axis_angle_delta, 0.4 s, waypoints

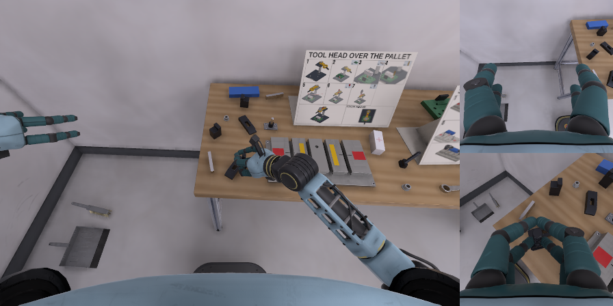R 454 -37 952, 55 53 -65, 69 -73 0, 0, tips 19 -6 131, 19 7 130, -19 13 131, -19 -10 132. L 437 437 1137, 76 -7 -64, -9 -100 0, 112, tips 19 66 131, 19 -66 131, -19 -66 131, -19 66 131. Base. Head 0 57. Camera 121 1 1504, 54 0 -84, 0 -100 0

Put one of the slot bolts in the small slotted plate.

right position: 0.1 0.0 0.0; thumb: 0.0 0.1 -0.1; index: 0.0 -0.3 -0.1; middle: 0.0 -0.7 -0.2; ring: 0.0 0.7 -0.3
left position: 0.1 0.0 0.0; thumb: 0.0 0.0 0.0; index: 0.0 0.0 0.0; ring: 0.0 0.0 0.0
base: 0.5 -1.6 -0.2
